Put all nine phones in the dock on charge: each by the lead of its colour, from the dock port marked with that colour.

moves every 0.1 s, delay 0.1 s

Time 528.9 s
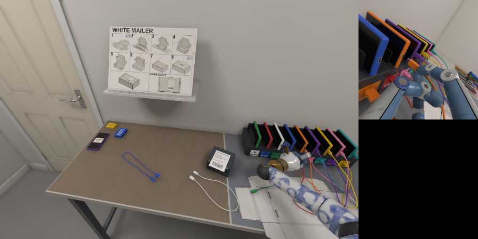C537 R655654380593499538538502407013t500528601i507503644m494504644e621628283

hold
hold
R502501505500498500500
R505501509501495500500
R506502508
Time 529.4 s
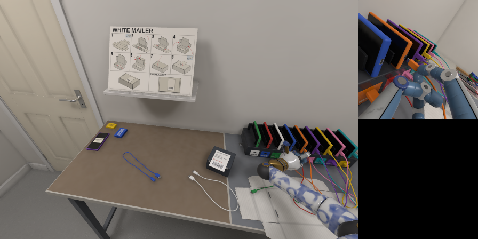C537 R656655382591499541541502409012t500528601i507503644m494504644e621628283

R506502504
R506503502
R506503501
R502501501
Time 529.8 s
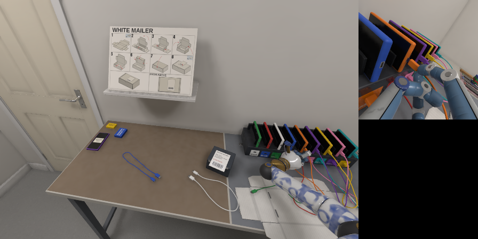C537 R658656383591499542542502409013t500528601i507504644m493504644e621629283

R499500502
R498500505
R499500507e498503504
R499500506e498505504
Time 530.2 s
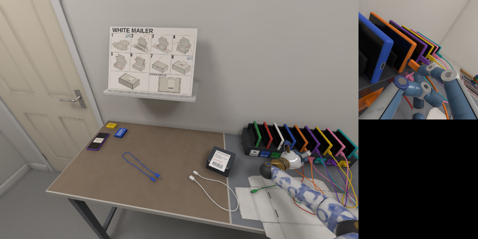C537 R658655385591499541542502409014t500528601i507506645m493506644e620629285

hold
R500499503t500500501i495496497m505496497
hold
R500500502500498499500t500500498
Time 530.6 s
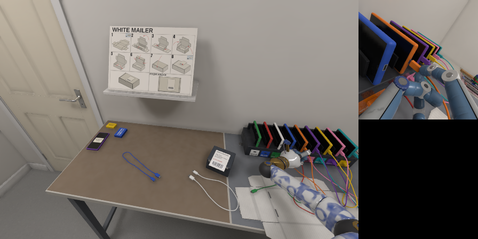C537 R658655385591499541542502409015t500528602i507507645m493507645e620629285

R500500502499492499500
R501499501499486500500i495495497
R501499500499484500500
R501499500499483500500
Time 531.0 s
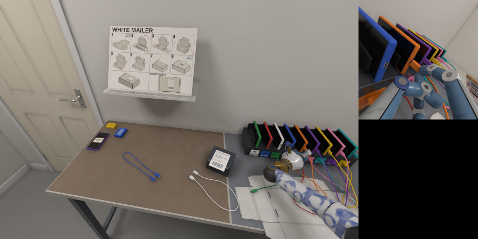C537 R658655385582499557557501418015t500528600i507506645m492506645e623627277

R501499501499483500500
R501500501499483500500
R501500502499489500500
R500500503
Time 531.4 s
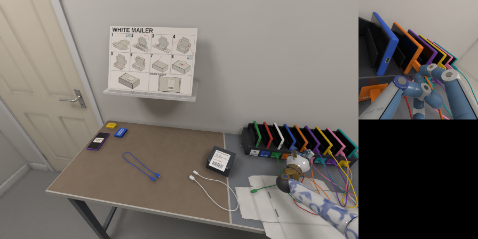C537 R658655385571499571571500429015t500528600i508505645m492506645e626623268

R500500504
hold
Rt500499499
hold
R500500504
R500500507
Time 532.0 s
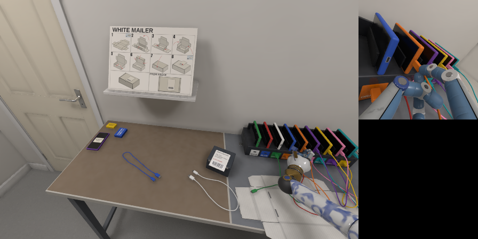C537 R658655385570500571571500430015t500527599i508506645m492506645e626623268

R500500510t500501501
R500500510
R500500509
R500500504
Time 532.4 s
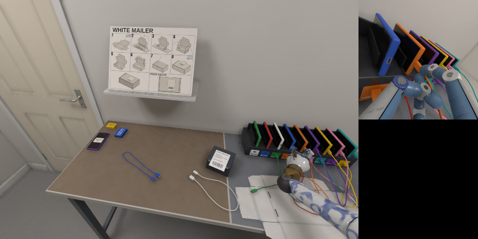C537 R657655386571500570570500429018t500528600i509508645m491508645e626623269

R500500501
R500500500
Rt500499499
Rm506497497
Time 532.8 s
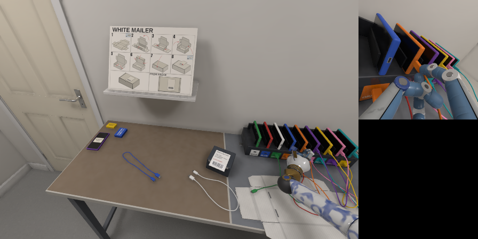C537 R657655385570500571571500430016t500528600i509506645m492506645e626623267

Ri494496497
Ri506503500m494503500
Rt500501501
Ri506503499m494503499
Rt500501502i504502501m496502501
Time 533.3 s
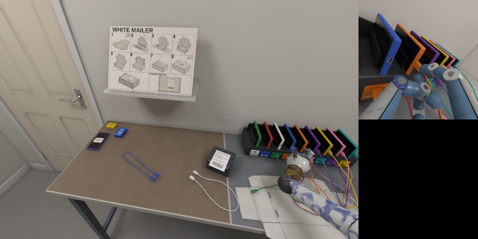C537 R657655386570500571571500430022t500527599i512508645m488508644e626623267

Rt500501502i501500501m499500501
Rt500500501m500499502
Rt500499499i499499501
Rt500499497m501499501
Rt500499498
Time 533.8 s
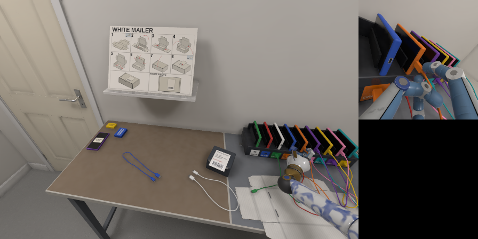C537 R657655386570500571571500430024t500527599i514508647m486508646e626623267

Rt500500499i499499500
hold
Rt500500501
hold
Rt500501502
R496500499t500501502
R491500498t500501502
R485499494e501501496
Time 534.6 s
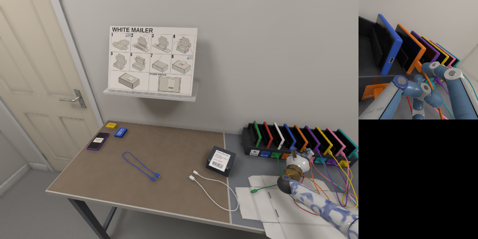C537 R655655385570500571571500430023t500528602i513508646m487508646e626622267

R480496490t500500501e502499494
R481486484
R486473481
R492462479
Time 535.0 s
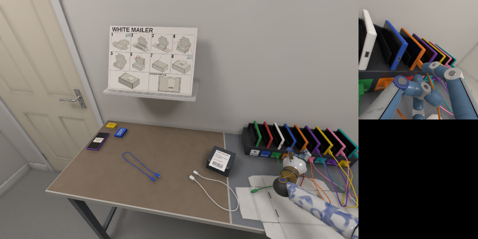C537 R647647378570500571571500430023t500528603i513508646m487508646e627618262

R495455479e500468476
R497461484e499475480
R498473489
R499486495
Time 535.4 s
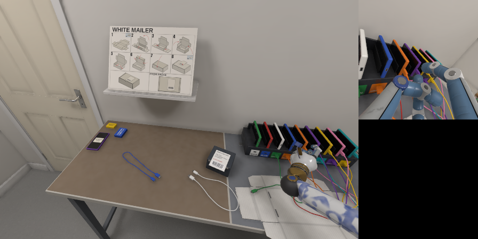C537 R646634372570500571571500430023t500529602i513508646m487508646e627607254

hold
R500499500
hold
hold
R501501500500500501500
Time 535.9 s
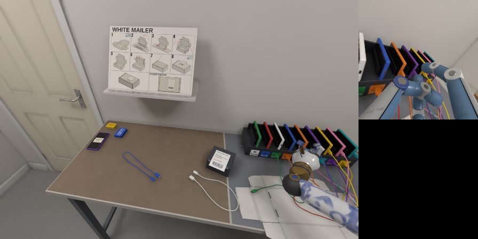C537 R646632371570500571571500430023t500528603i513508646m487508646e627606253

R505502499500502504500
R509504498499505508500
R512507498499508511500e498492507
R514510496500511515500e497489510
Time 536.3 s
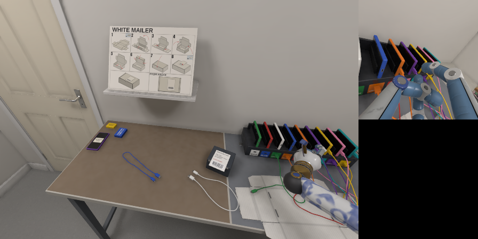C537 R650635371574508567566507425023t500529602i513508646m487508646e626605255

R515512494500514519500e496488513
R512514492499516522500e496488513
R507515490499517525500e495487514
R500515489500519527500e494486515
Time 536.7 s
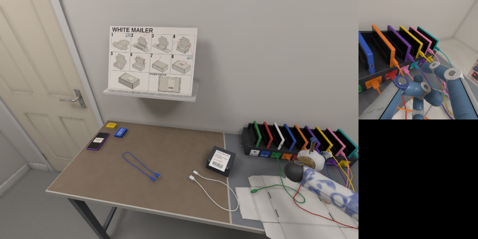C537 R655642367581533549543524413023t500528603i513508646m487508646e625600260

R491515488499520529500e492483516
R480514489499520531500e491483517
R470511490499520532500e491484516
R460507491498519533500e490484517
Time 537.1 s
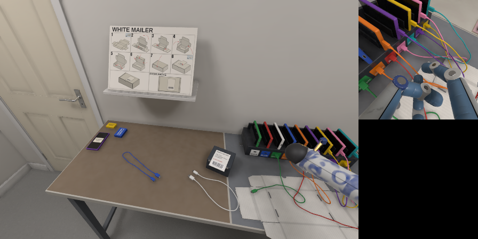C537 R648648361570567526503534406023t500529602i513508646m487508646e621593266

R451503493497518532500e490485516
R445497494496516531500e490486515
R442492496496513530500e490486514
R443487497496511528500e490487512
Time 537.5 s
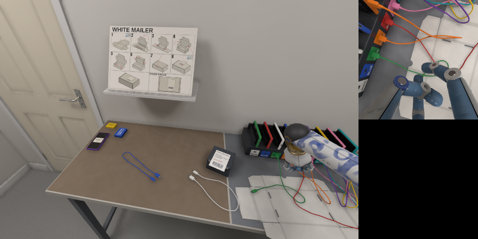C537 R624649358538592510468523408023t500528603i513508646m487508646e617587272

R446485498496509525500e491490510
R452484498496506521500e492492509
R461484498496505518500e494494507
R470486499497503514500e496496505
